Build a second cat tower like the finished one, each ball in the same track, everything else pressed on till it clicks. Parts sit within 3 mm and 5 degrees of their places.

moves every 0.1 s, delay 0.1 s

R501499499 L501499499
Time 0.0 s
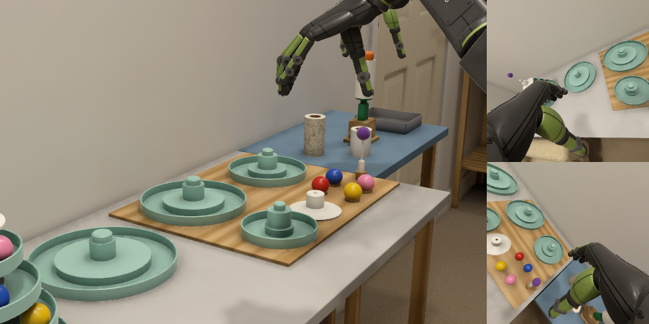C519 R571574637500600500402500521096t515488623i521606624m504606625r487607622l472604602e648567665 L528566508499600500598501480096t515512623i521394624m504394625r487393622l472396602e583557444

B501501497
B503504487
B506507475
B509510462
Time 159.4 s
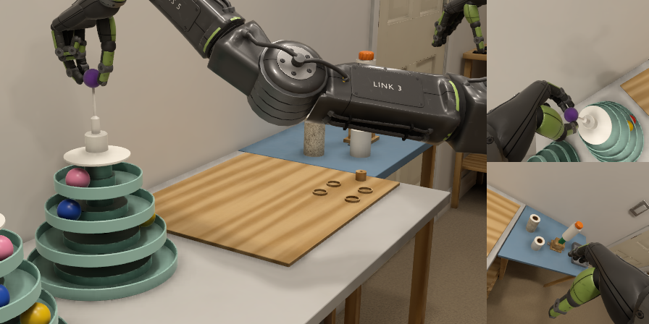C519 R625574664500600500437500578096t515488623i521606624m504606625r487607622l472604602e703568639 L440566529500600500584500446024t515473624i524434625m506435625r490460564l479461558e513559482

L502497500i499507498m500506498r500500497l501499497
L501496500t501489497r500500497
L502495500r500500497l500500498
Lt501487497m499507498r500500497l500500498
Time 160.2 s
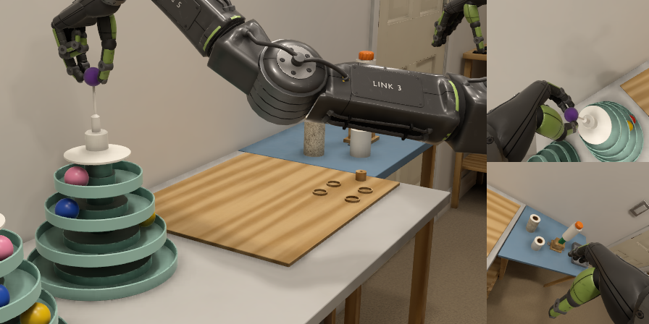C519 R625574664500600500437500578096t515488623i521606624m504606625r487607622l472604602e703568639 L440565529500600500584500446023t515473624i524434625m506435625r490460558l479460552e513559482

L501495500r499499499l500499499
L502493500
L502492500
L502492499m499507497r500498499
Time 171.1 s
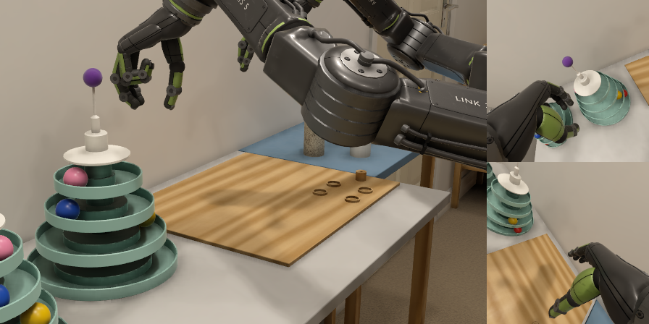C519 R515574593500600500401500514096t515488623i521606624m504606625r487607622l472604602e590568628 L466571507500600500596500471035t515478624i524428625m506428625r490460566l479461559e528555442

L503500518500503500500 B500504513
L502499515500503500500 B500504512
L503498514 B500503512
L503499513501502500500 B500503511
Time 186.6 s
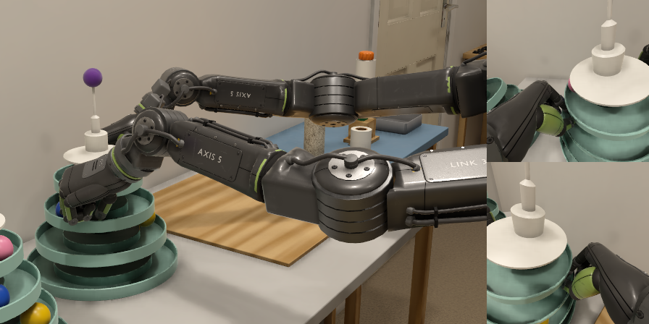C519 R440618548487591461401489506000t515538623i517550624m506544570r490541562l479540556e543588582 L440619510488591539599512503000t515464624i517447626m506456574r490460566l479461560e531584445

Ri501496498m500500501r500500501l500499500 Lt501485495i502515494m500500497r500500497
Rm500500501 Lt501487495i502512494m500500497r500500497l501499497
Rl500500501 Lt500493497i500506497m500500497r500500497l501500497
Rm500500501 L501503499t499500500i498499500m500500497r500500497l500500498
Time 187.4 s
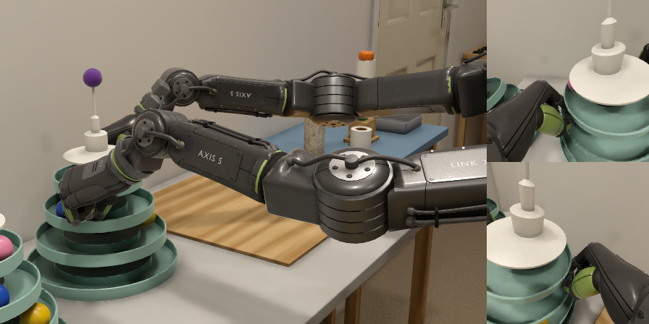C519 R439618548487591461401488506000t516538623i518550624m506544571r490541563l478540557e543588582 L440619511488591539599512503000t516461623i518449625m506456567r490460560l479460554e531585445

R500508499 L500508499m500499498r499499498l500499498
L500509499t500490496
R499509499t500501500 L499510500i496508496m500499498r500499498l500499498
R499510499 Lt499491496
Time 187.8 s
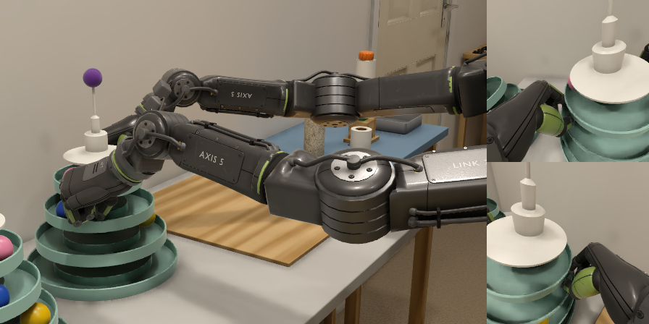C519 R440618548487591461401488506000t516539622i518550624m506544571r490541563l479540557e543588582 L440619510488591539599512504000t517460622i525453624m506455565r490459558l478459552e531585445

Lr500499499
Lt499492496i498509495m500500499r499499499
Li500510496
Ri500497499 Lt499493497i500509496r500499499
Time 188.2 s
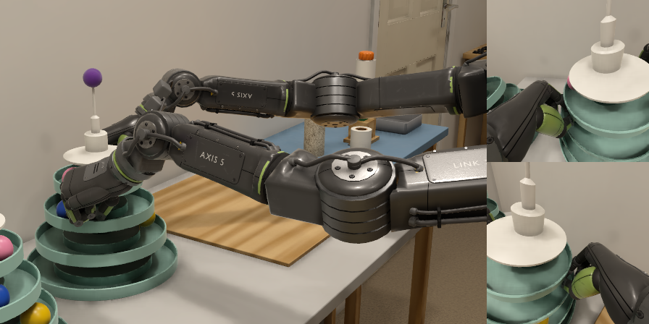C519 R440618548486591461401488506000t516539622i518550624m506544571r490541563l479540557e543588582 L440619511488591540599512503000t516460621i521451624m506455563r490458556l478458551e531585446

hold
Li497507496
Rt499500500i501497499 Lt499493497i497506497
Lt499494497
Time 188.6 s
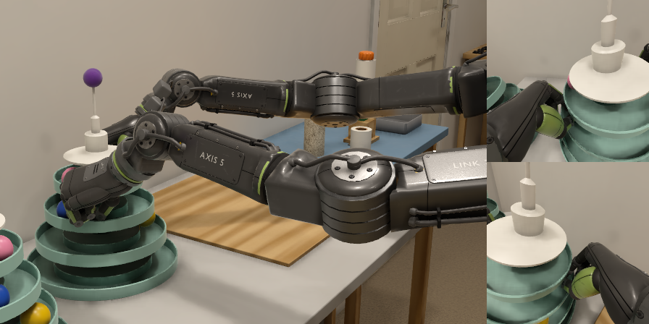C519 R440618548486591461401488506000t516539622i517551624m506544571r490541563l479540557e543588582 L440620511488591540599512503000t516460621i523453624m506455563r490457556l478458551e531585446

hold
hold
L499510498i499507497
R500511499 L499511498
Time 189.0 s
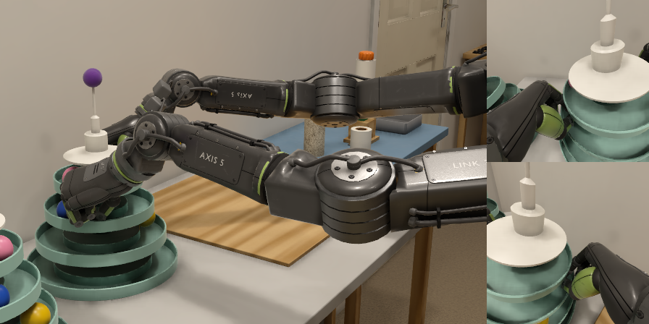C519 R440618548486591461401488506000t516539622i518550625m506544571r490541563l479540557e543588582 L440620511488591540599512503000t516460620i522452624m506455563r490457556l478458551e531585446

R500512499 L499512498t498495498i499506497
R500513499 L500513499
R500514499 L500513499
R500514499t499500500 L499513498t498496498i498505497
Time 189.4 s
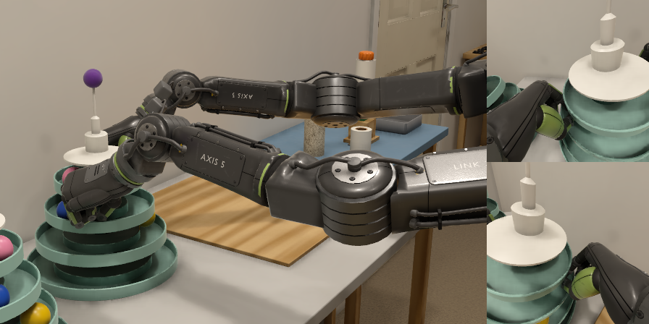C519 R440619548486591461401488506000t516539622i518550625m506544571r490541563l479540557e543589582 L440620511487591540599512503000t516459619i524452624m506455563r490457556l478458551e531586445

L499513498
hold
Lt497498499
Ri500496499 Lt498497499i498507497
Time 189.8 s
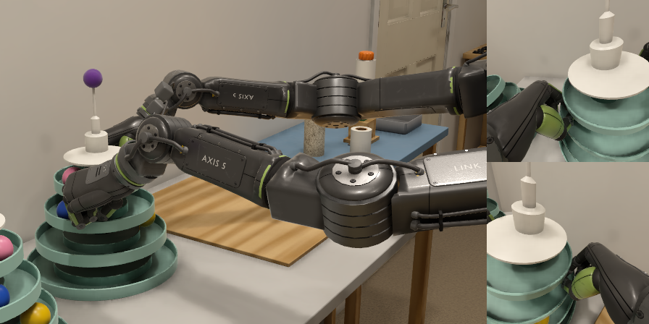C519 R440619548486591461401487506000t517540621i518551625m506544571r490541563l479540557e543589582 L441621511487591540599512503000t517458618i523451624m506455563r490457556l478458551e531586445

Rt499500501 L498512498t499495500i498508497
R499511499 L498509498i497509497
R499508499i500496498 L498506499t499494500
R499505499 L498502499t499493500i496510496
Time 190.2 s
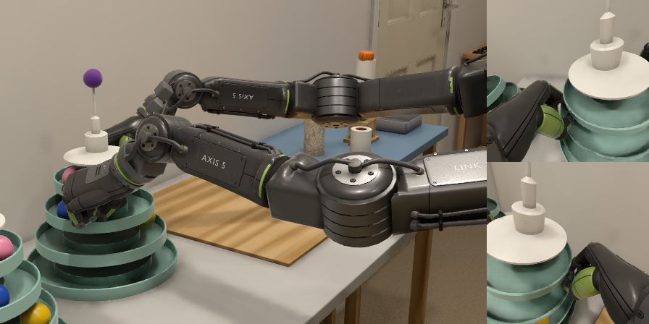C519 R440619548486591461401488506000t516540622i517551625m506544571r490541563l479540557e543589582 L440620511488591540599512503000t517458619i523451624m506455563r490457556l478458551e531586445

R499502499t499501500i500495498 L498500499i497511495
Rt499502500 L499500499t500491498
Li498512495
R501498499 L501499499
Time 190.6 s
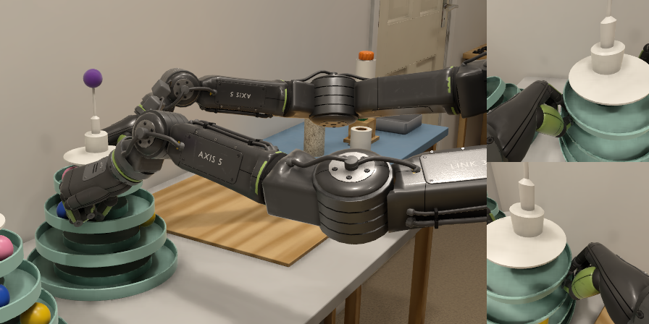C519 R440618548487591461401489506000t516538623i517550624m506544571r490541563l479540557e543588582 L440620511488591539599511503000t515458621i522452624m506455563r490457556l478458551e531585446

Li498511495
hold
hold
Li496507496
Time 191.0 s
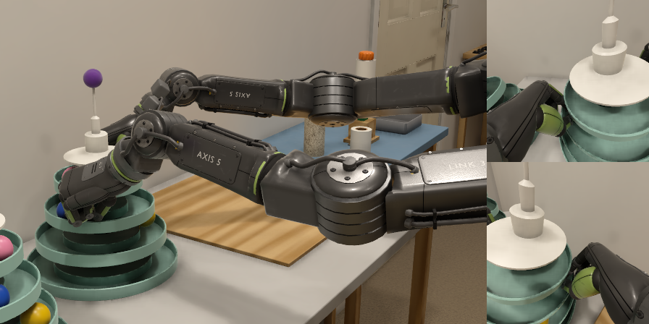C519 R439618548487591461401489506000t516538623i517549624m506544571r490541563l479540557e543588583 L439620510488591539599511504000t514457621i525454624m506455563r490457556l478458551e531585445

Rt500502500i500497499m500500499 Lt501494497i495505497
Rt500501500i500499500m500500498r500500499l500500499 Lt500503501i494498501m500499498r500499498l500499499
Rr500500498l500500498 L502497500t501506502i496497501m500500501r500500501l500500501
R501498499 L501497499m500501503r500501502l501501502
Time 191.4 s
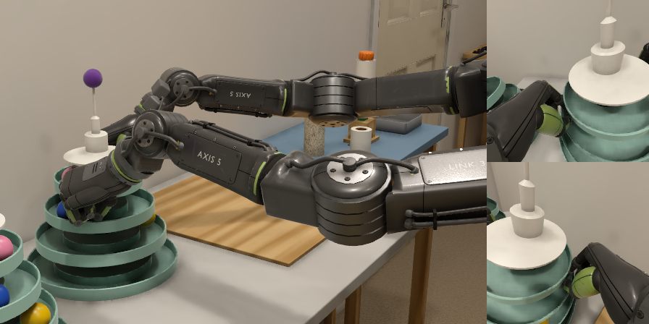C519 R440618548487591461401489506000t516538623i517550625m506544570r490541562l479540557e543588583 L440619511488591539599511504000t512458621i520451625m506454562r490456555l478457550e531585445

R501497498m500500499 L501497498m500501504r500502504l501502503
R501496498i501497499 L501497499t502500500i500499500m500501504l501502503
R502496498 L501497499r500501502
hold
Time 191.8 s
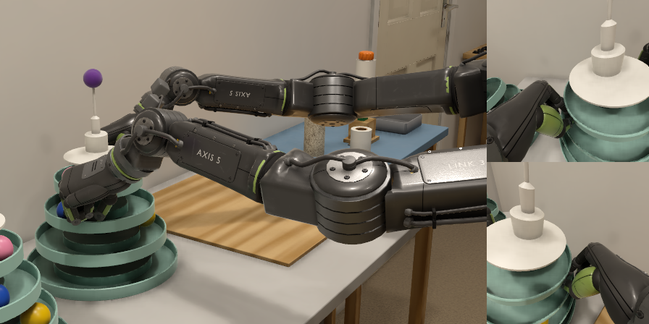C519 R439618547487591461401489506000t515538623i517550625m506544569r490541561l479540555e543588583 L439619511488591539599511503000t511462622i519453624m506456566r490458559l479460554e531585445

L502497499r500500501
R501498499i500498499 Lm500500501
Lt502500500
hold
hold
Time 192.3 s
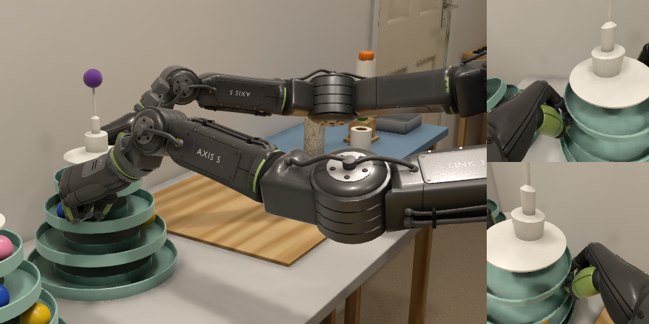C519 R439617547487591461401489506000t515538623i517550625m506544569r490541561l479540555e543588583 L439619511488591539599511504000t511462622i519453624m506456568r490459560l479460554e531585445

hold
R502499500
R502498502 L501498497
R502494504 L502494494
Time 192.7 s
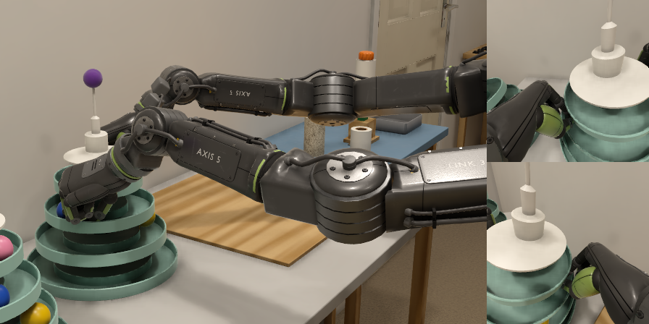C519 R439617548487591461401489506000t515538623i517550625m506544569r490541561l479540555e543588583 L439618511488591539599511503000t511462622i519453624m506456568r490459560l479460554e531585445

R502488506 L502488492
R501482509 L502483489
R502479511 L502479486i501497501
R503475513502500500500t500496501i499504501m500500501r500500501l500500501 L503475484498500500500t502505501i500491503m500500501r500501502l500500502
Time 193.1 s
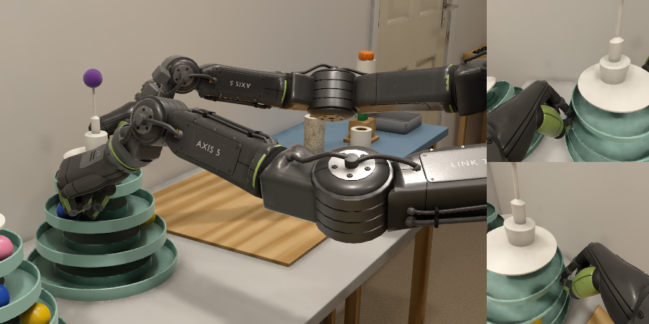C519 R440612551487591461401489506000t515538623i517550625m506544569r490541561l479540555e543585584 L440613507488591539599512504000t512462622i519453624m506456568r490459560l479460554e530583442

R506471515505500500500t499488501i498516501m500500504r500500502l500500502 L506472483495500500500t501515501i498479503m500500504r500500502l500501504
R511469515507500500500t500483501i498523501m500500505l500500503 L511470484494501500500t501521501i499472503m500500506r500500502
R516469514507500500500t500485500i499520500m500499504r500500502 L516470484494501500500t501516501i498478500r500500502
R521470513506500500500m500500502r500500502 L521470485493500500500i498488498l500500502
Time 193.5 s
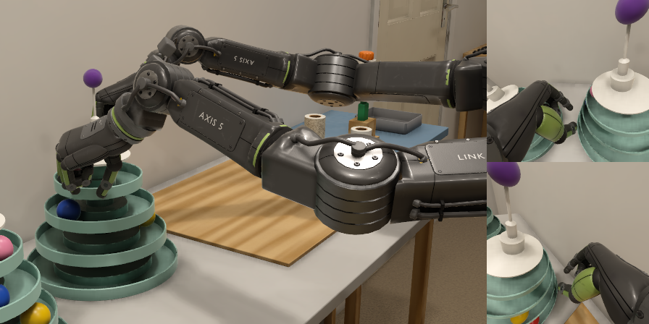C519 R443600558487594468401488505015t515525624i515567626m506544573r490541563l478540557e544579588 L442601500488594533599512502019t513478623i518431628m506456573r490459562l478461558e530578436

R525471511506500500500r500500502l500500501 L525472486493500500500r500500502
R528474509506500500500r500500502 L528475489494500500500t501500500r500500502e503485481
R529477508506500500500l501500501 L530477490495500499500i499500500
R528481506505500500500r500499501 L529481492495500499500t501499500i499501500
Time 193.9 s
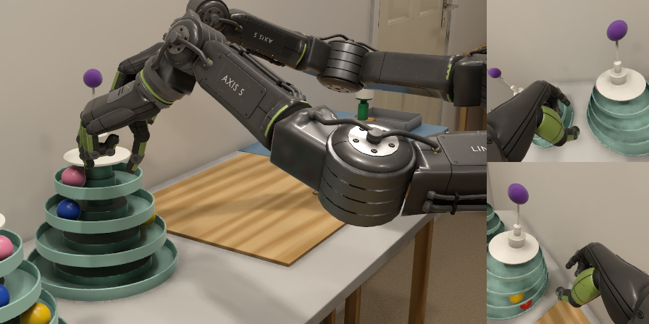C519 R454589563487596477401487505025t515519624i515574625m506543574r490541565l478540559e550574597 L453590494487596523599513502028t514483624i516424626m506456574r490459565l478461560e531572428

R526484504504500500500 L526485493496500500500r500501501
R521487502 L521488495497501500500
R515491501502499499500 L515491497498501499500t500499501i499501500
R508495500 L508496498499500499500
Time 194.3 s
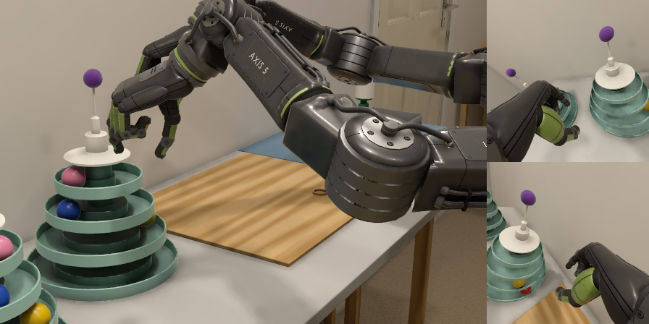C519 R464583566486597482401487504025t515519624i515574625m506543574r490540566l479540559e555572604 L463584492487598518599513500027t515482624i515425626m506456574r490460566l478461560e532568422

L503499499i500501500
hold
hold
hold
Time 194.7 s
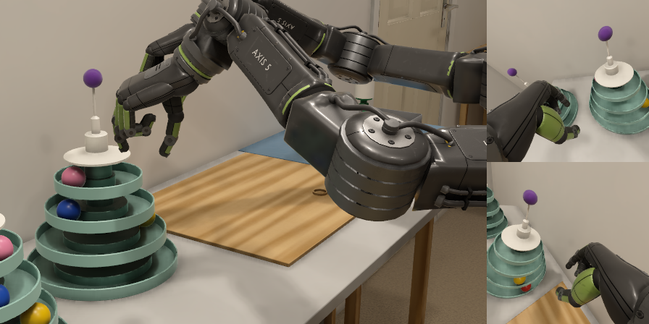C519 R465582566487598483401488503025t515519624i515574625m506543574r490540566l479540559e556571604 L464583492488598518599512501025t515481625i515425626m506456574r490460566l478461560e532568421

hold
L502499498
hold
L501499498
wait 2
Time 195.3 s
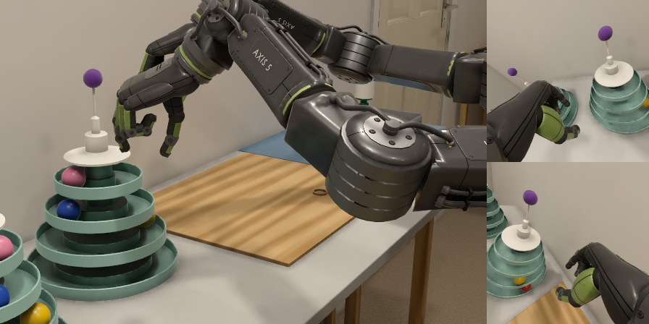C519 R465582566487598483401488503025t515519624i515574625m506543574r490540566l479540559e556571604 L464583491488598518599512501025t515481625i515425626m506456574r490460566l478461560e532568421

hold
hold
hold
hold
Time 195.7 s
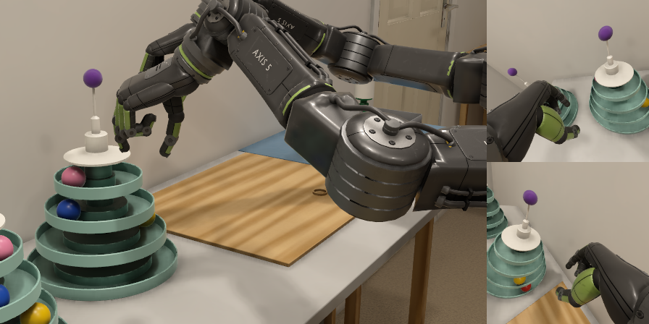C519 R465582566487598483401488503025t515519624i515574625m506543574r490540566l479540559e556571604 L464583491488598518599512501025t515481625i515425626m506456574r490460566l478461560e532568421

hold
hold
hold
hold
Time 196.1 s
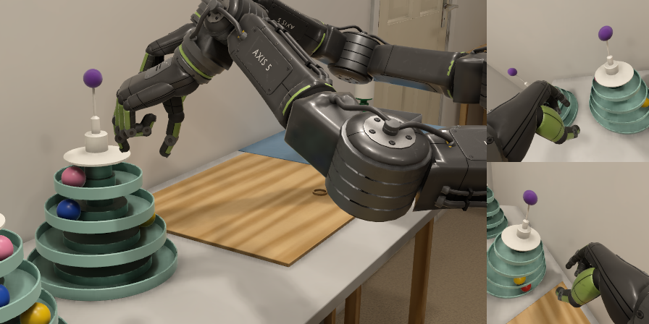C519 R465582566487598483401488503025t515519624i515574625m506543574r490540566l479540559e556571604 L464583491488598518599512501025t515481625i515425626m506456574r490460566l478461560e532568421

done
